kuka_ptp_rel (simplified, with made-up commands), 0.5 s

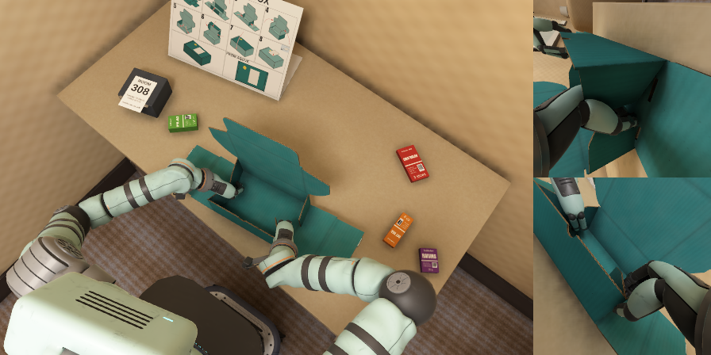R joints 94 34 -116 121 41 -72 137, 396 -26 90, 7 3 -100, 92 38 7, 5, tips 9 29 102, 17 45 103, 4 48 103. L joints 12 37 -25 104 70 -53 -64, 460 180 23, 61 2 -80, -3 100 0, 0, tips 20 -33 105, 17 -42 104, 4 -39 102. Torso joints 285. Base. Camera 175 -142 1144, 30 22 -93, 57 -82 -1

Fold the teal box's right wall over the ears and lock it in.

R: PTP_REL {A1 0.23, A2 -2.14, A3 0.00, A4 -0.36, A5 0.85, A6 -1.25, A7 1.49}
R: GRIP(0.0)
R: SET_thumb({thumb_x -0.4, thumb_y -2.4, thumb_z 1.7})
R: SET_index({index_x 0.0, index_y 1.5, index_z 0.5})
R: SET_middle({middle_x 0.0, middle_y 1.2, middle_z 1.1})
L: PTP_REL {A1 -0.07, A2 -0.14, A3 0.04, A4 0.22, A5 -0.65, A6 0.02, A7 0.32}
